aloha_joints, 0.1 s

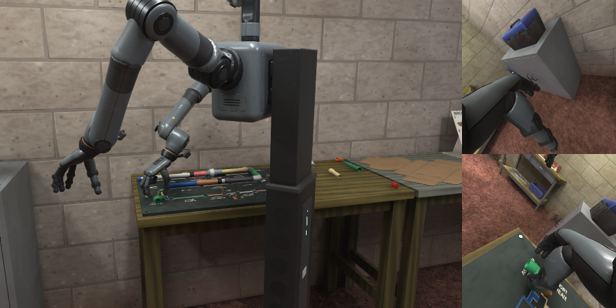R joints 74 29 -104 96 -144 31 -121, 394 89 57, -1 0 -100, 55 84 -1, 46, tips 17 16 123, 26 78 125, 6 78 125, -13 41 67. L joints 21 120 -79 121 -31 -12 138, 386 452 181, 0 1 -100, -99 -13 0, 96, tips 17 13 122, 29 -106 123, 6 -107 125, -18 -107 121. Torso joints 784. Base. Camera -510 1228 543, 45 -87 -23, -89 -46 0
[0.362, 2.091, -1.379, 2.115, -0.541, -0.205, 2.413, 1.00, 0.017, 0.013, 0.122, 0.029, -0.106, 0.123, 0.006, -0.107, 0.125, -0.018, -0.107, 0.121, 1.297, 0.505, -1.810, 1.682, -2.514, 0.547, -2.111, 0.48, 0.017, 0.016, 0.123, 0.026, 0.078, 0.125, 0.006, 0.078, 0.125, -0.013, 0.041, 0.067, 0.784, 0.000, 0.000, 0.000]

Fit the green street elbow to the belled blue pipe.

[0.361, 2.091, -1.377, 2.115, -0.539, -0.205, 2.411, 1.00, 0.017, 0.013, 0.122, 0.029, -0.106, 0.123, 0.006, -0.107, 0.125, -0.018, -0.107, 0.121, 1.250, 0.479, -1.804, 1.650, -2.564, 0.555, -2.091, 0.39, 0.017, 0.020, 0.123, 0.026, 0.073, 0.125, 0.006, 0.073, 0.125, -0.013, 0.041, 0.066, 0.784, 0.000, 0.000, 0.000]
